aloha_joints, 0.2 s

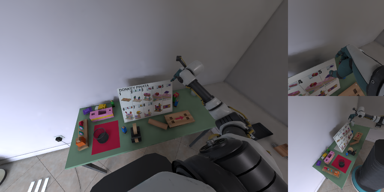R joints 12 57 104 35 -70 79, 522 -502 334, 42 30 -85, 57 -82 -1, 36, tips 15 12 125, 15 82 125, 6 43 74, -10 40 66, -22 39 60. Torso joints 445. Base. Head -25 46. Camera 64 -41 769, 63 -29 -72, -42 -91 0
[0.205, 0.991, 1.819, 0.611, -1.216, 1.380, 0.38, 0.015, 0.012, 0.125, 0.015, 0.082, 0.125, 0.006, 0.043, 0.074, -0.010, 0.040, 0.066, -0.022, 0.039, 0.060, 0.445, 0.000, 0.000, 0.000, -0.435, 0.803]

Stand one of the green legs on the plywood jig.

[0.201, 0.995, 1.819, 0.613, -1.211, 1.383, 0.37, 0.015, 0.012, 0.125, 0.015, 0.082, 0.125, 0.006, 0.043, 0.075, -0.010, 0.040, 0.067, -0.021, 0.039, 0.059, 0.445, -0.002, 0.008, 0.108, -0.434, 0.803]
